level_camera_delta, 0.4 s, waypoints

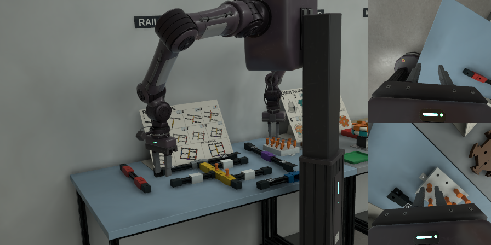R 427 530 2033, 0 100 -1, 94 0 -33, 25. L -98 450 1327, 0 100 0, -70 0 72, 44. Base. Camera 602, -1 21 98, 100 6 0

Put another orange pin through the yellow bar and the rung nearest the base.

R500523500501500500500 L500500500 B500500500
